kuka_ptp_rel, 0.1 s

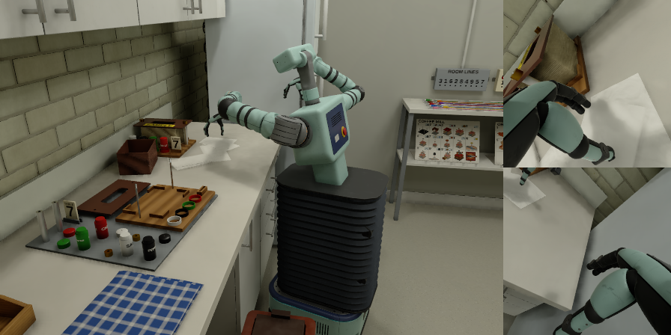R joints -30 83 88 134 137 -111 70, 326 -393 193, 0 0 -100, 100 0 0, 81, tips 13 -10 103, 18 89 104, 3 90 105. L joints 114 14 -83 61 104 -115 142, 617 -60 45, -1 0 -100, -83 -56 0, 60, tips 13 -3 105, 18 -76 106, 3 -76 105. Torso joints 146. Base. Camera -431 1541 640, 43 -82 -38, -89 -46 -1

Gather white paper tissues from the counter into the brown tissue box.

L: PTP_REL {A1 -0.87, A2 -0.39, A3 -0.38, A4 -0.03, A5 -1.03, A6 0.80, A7 0.13}
